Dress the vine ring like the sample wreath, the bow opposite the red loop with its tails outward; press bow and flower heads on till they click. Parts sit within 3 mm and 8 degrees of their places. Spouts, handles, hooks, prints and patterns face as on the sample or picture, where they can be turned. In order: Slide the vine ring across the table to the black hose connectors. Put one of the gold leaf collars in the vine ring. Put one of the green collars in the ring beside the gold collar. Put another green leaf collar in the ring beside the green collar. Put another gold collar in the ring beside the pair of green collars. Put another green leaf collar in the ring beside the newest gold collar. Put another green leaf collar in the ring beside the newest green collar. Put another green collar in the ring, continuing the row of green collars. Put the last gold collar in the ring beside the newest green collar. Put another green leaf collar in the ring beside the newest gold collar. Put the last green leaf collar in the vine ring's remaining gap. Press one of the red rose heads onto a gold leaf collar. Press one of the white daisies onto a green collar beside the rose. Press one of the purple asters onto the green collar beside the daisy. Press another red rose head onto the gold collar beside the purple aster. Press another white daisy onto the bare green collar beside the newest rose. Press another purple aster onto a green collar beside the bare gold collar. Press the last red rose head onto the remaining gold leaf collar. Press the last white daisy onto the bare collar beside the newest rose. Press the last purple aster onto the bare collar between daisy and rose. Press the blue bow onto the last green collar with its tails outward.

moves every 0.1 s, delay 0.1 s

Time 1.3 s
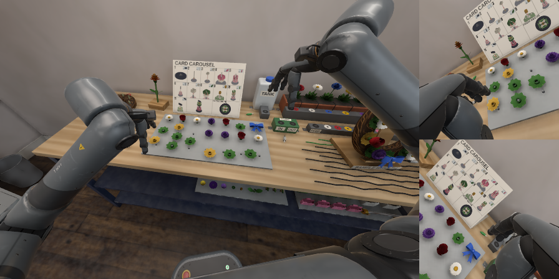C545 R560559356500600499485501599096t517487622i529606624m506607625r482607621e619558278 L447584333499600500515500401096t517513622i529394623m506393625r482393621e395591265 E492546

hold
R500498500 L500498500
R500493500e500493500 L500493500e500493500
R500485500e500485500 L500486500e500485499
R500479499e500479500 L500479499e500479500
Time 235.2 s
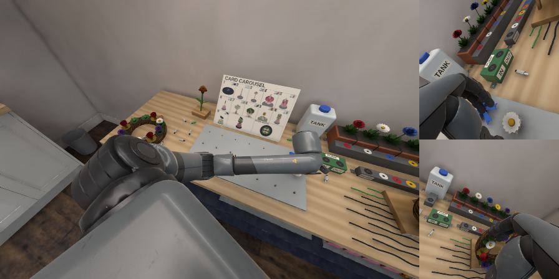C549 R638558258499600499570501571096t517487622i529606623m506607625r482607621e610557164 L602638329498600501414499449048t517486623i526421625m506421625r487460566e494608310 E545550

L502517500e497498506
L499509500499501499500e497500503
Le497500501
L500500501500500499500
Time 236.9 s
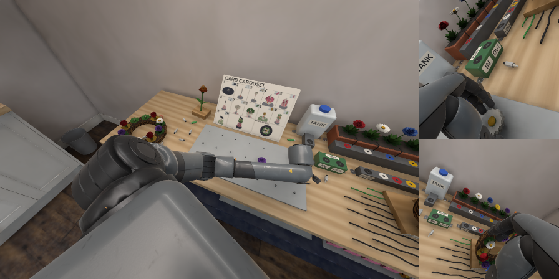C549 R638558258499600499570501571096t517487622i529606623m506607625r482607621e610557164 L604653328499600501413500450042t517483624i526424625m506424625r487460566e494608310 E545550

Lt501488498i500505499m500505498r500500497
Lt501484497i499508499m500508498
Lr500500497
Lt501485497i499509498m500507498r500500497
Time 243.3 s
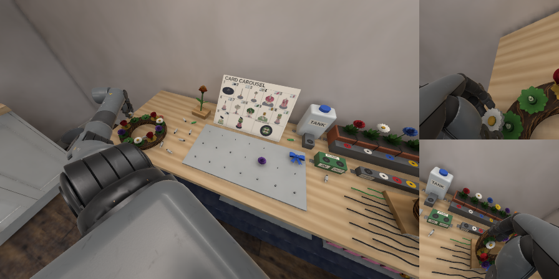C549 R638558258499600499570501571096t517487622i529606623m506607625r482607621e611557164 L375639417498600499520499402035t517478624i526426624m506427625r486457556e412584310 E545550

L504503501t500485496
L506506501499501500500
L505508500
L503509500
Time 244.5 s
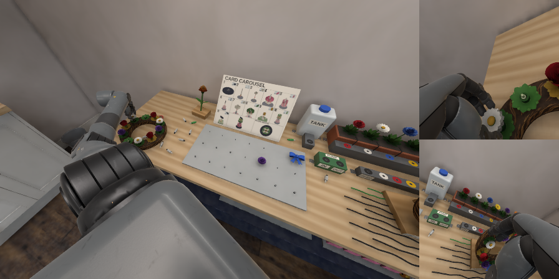C549 R638558258499600499570501571096t517487622i529606623m506607625r482607621e610557165 L377643417498600499519499402034t517478623i526427625m506428625r486457557e414586312 E545550

L499510499t503471491i499515496m500514495
L499511499m500513496
L500511499
hold
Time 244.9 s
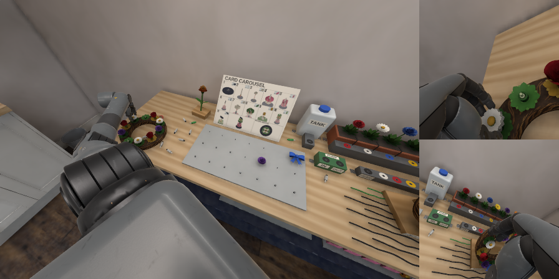C549 R638558258499600499570501571096t517487622i529606623m506607625r482607621e610557165 L377645418498600499519499402034t516478623i526427624m506428624r486457557e414586312 E545550

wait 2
L499506499
L499503499
L499502500t504472492i499515497
L499501499t503479495i499511498m500510497
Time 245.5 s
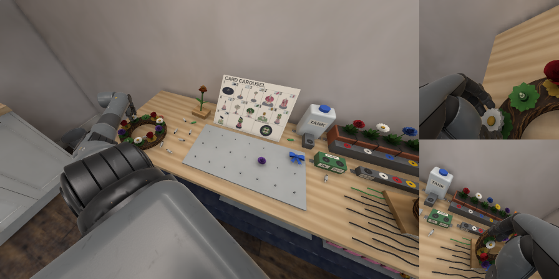C549 R638558258499600499570501571096t517487622i529606623m506607625r482607621e610557165 L377644417498600499519499402034t516478623i526427624m506428624r486457557e414586312 E545550

L500500499t501492499i500504500m500503500
Lt500501500i500499500m500499500
Lt500501500
Lt500501500i500498500m500499500
L500500500t500502500i500498500m500498500
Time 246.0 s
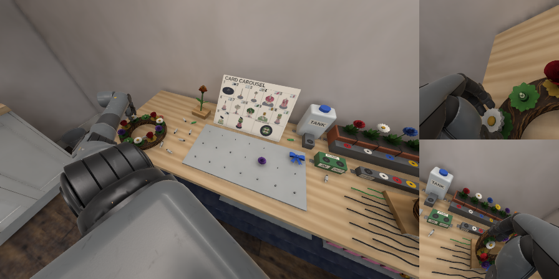C549 R638558258499600499570501571096t517487622i529606623m506607625r482607621e611557164 L377644417498600498520499402039t516480623i526424625m506425625r486457557e414586311 E545550

Lt500506500i500496500m500496500r500501501
Lt500505500i500496500m500496500r500501505
L500498500i500499500m500498500r500502506
L500493500t501501500i500501500r500502507
L502487499
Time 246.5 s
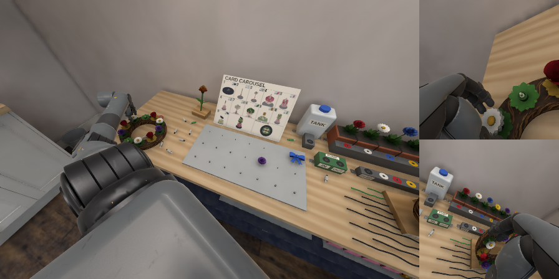C549 R638558258499600499570501571096t517487622i529606623m506607625r482607621e611557164 L377644417498600498520498402047t516485623i526421625m506422625r487459562e414586311 E545550

L511480496r500500503
L521478491500501500500r500500502
L534480485
L545486481
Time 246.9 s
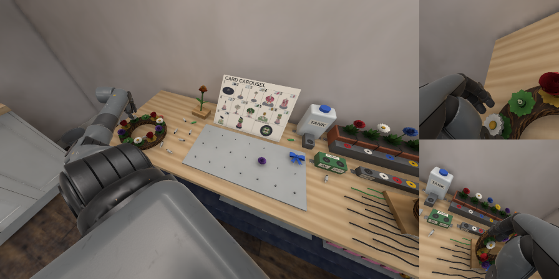C549 R638558258499600499570501571096t517487622i529606623m506607625r482607621e611557164 L382637415498600499519499402046t517485623i526422625m506422625r487460566e411587306 E545550

L550492480499501499500
L551496480499502499500t500501500i500499500m500499500e498511478
L552499480e500510480
L551501480500502500500
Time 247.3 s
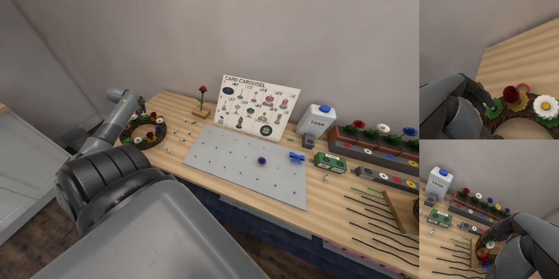C549 R638558258499600499570501571096t517487622i529606623m506607625r482607621e611557164 L402632407498600499518499402047t517485623i526422625m506421625r487460567e408592294 E545550

L552501480
L551501480499502499500
L552501480499502499500
L551501480499502500500
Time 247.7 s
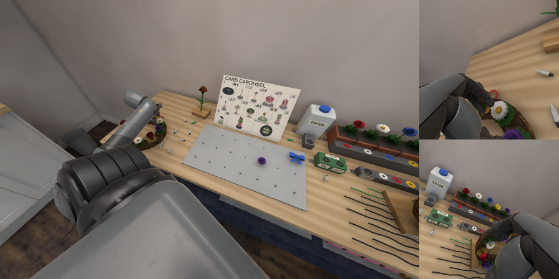C549 R638558258499600499570501571096t517487622i529606623m506607625r482607621e611557164 L425633398498600499516500401048t517485623i526421625m506421625r487460567e410598288 E545550

L551500480500502500500
L551500480500502500500
L551500480e508508501
L551500480499502499500e508507504
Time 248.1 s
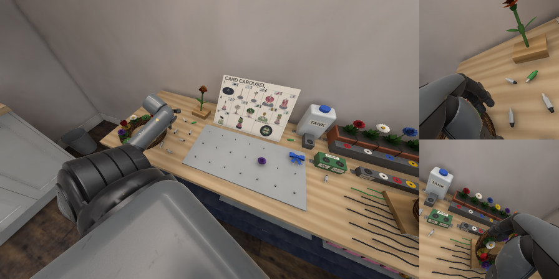C549 R638558258499600499570501571096t517487622i529606623m506607625r482607621e611557164 L450633389498600500513500401048t517485623i526421625m506421625r487460567e415603286 E545550

L551500480499503499500
L550500480
L551501480500502500500
L551500480500502500500
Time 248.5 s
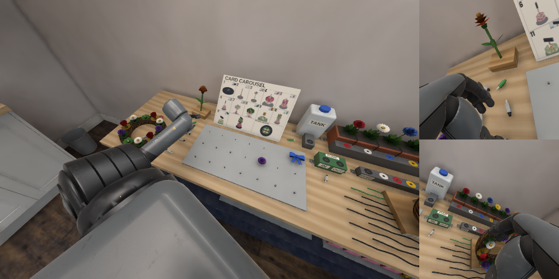C549 R638558258499600499570501571096t517487622i529606623m506607625r482607621e611557164 L473633380499600500510500401048t517485623i526421625m506421625r487460567e421607289 E545550

L551500480500502500500
L551500480500502500500e521509515
L550501480e523508516
L550500480499502500500
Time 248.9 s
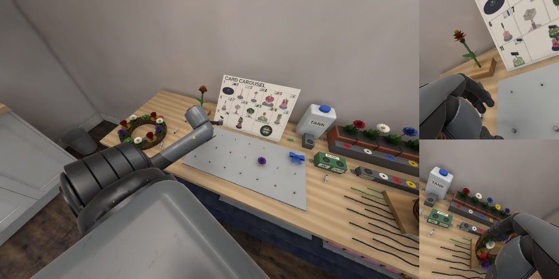C549 R638558258499600499570501571096t517487622i529606623m506607625r482607621e610557164 L495633371498600500507501400048t517485623i526421625m506421625r487460567e430611295 E545550

L551500480
L552500480500502499500
L551500480500502499500
L550500480500502500500
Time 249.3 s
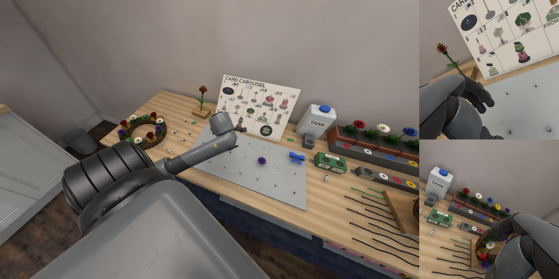C549 R638558258499600499570501571096t517487622i529606623m506607625r482607621e610557164 L515633364498600500505500400048t517485623i526421625m506421625r487460567e441615299 E545550

L550500480500502500500
L551501480e539502509
L551502480500502499500e540500508
L551504480e540500504
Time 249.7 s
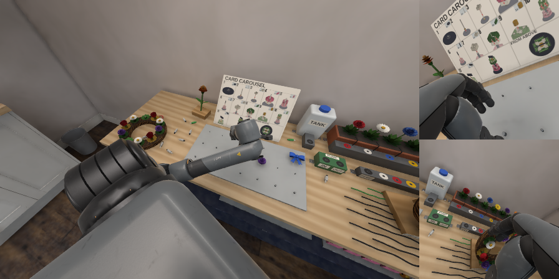C549 R638558258499600499570501571096t517487622i529606623m506607625r482607621e610557164 L537633355498600501503501400048t517485623i526421625m506421625r487460567e458617304 E545550

L549508480e539499500
L546513481500501500500
L537519485500502500500
L528523489
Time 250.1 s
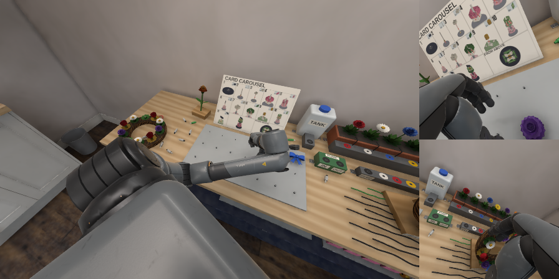C549 R638558258499600499570501571096t517487622i529606623m506607625r482607621e610557164 L560638346498600501501501400048t517485623i526421625m506421625r487460567e478616304 E545550

L515521494
L505516498
L501509500
hold
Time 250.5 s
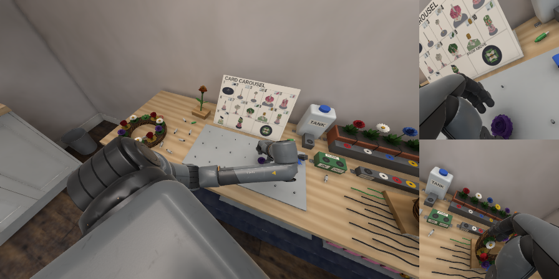C549 R638558258499600499570501571096t517487622i529606623m506607625r482607621e610557164 L566645344498600501500501400048t517485623i526421625m506421625r487460567e480616302 E545550

hold
hold
L499506500
L499512500
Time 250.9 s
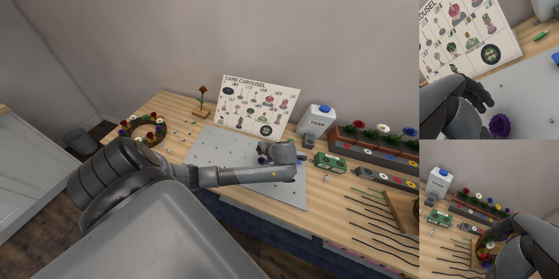C549 R638558258499600499570501571096t517487622i529606623m506607625r482607621e610557164 L566647344499600501500501400048t517485623i526421625m506421625r487460567e480616302 E545550

L499514500
L500513500
L500508500
hold
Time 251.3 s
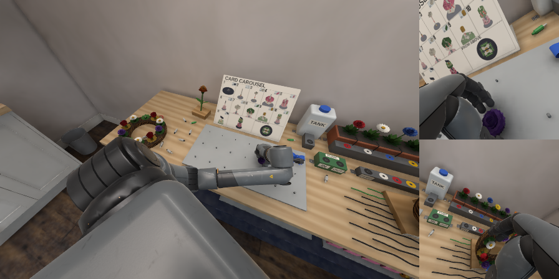C549 R638558258499600499570501571096t517487622i529606623m506607625r482607621e610557164 L566652344498600501500501400048t517485623i526421625m506421625r487460567e479617301 E545550

hold
Lt500494500i499506500m500506500
Lt500489500i499511500m500511500
Lt500496500i500502500m500502500
Lt501491499i500503499m500503499r500500498
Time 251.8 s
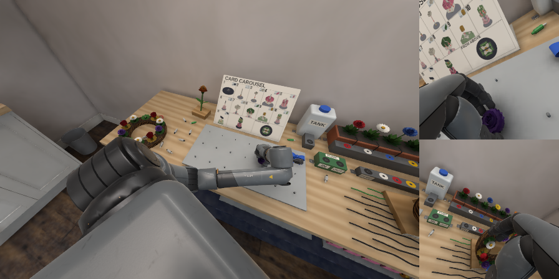C549 R638558258499600499570501571096t517487622i529606623m506607625r482607621e610557164 L566652344499600501500501400038t517481624i526426625m506426625r487460567e479617301 E545550

Lt501485497i500506498m500504498r500500497
Li499508499m500506498
Lt501485497i499509499m500507498r500500497
Lr500500497
Lm500507498r500500497
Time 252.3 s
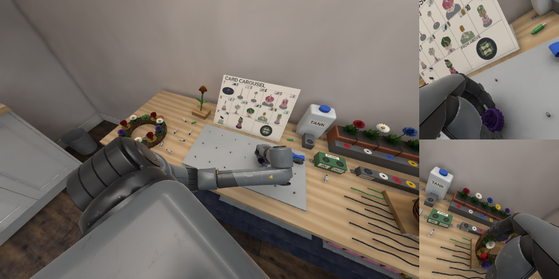C549 R638558258499600499570501571096t517487622i529606623m506607625r482607621e610557164 L566652344499600501500501400035t516479623i526426625m506427624r487460563e479617301 E545550

Lt502485497r500500497
hold
L500497500r500499497
L500491500
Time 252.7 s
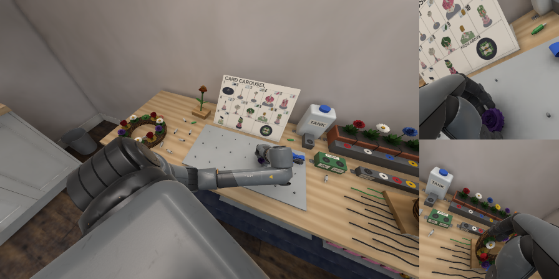C549 R638558258499600499570501571096t517487622i529606623m506607625r482607621e610557164 L566652344499600501500501400035t517479623i526427625m506428624r487460560e479617301 E545550

L498481501
L494471502r500499499e499497507
L486465506e494497510
L476463511500501500500
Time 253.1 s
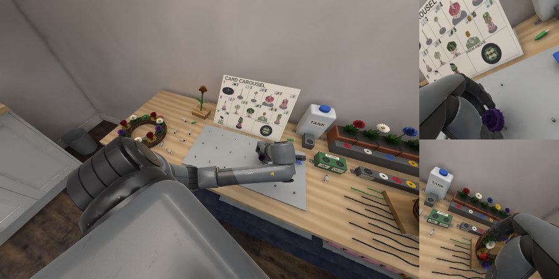C549 R638558258499600499570501571096t517487622i529606623m506607625r482607621e610557164 L565645344499600501500501400035t517479623i526427625m506428624r487459557e479616302 E545550

L465468516
L457476520
L453486522
L451492523500501501500e460498502
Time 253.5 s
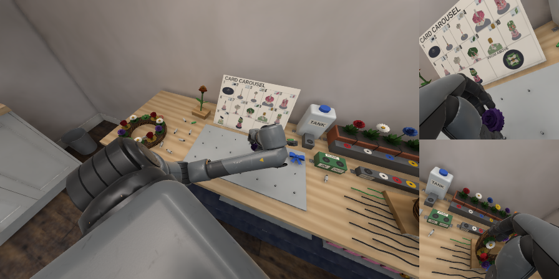C549 R638558258499600499570501571096t517487622i529606623m506607625r482607621e610557164 L551631351499600501499501400035t517479623i526427625m506428624r487458557e470616305 E545550

L451496523e458497500
L451499523500501500500e459496497
L451500523e460496494
L451500523e462494492
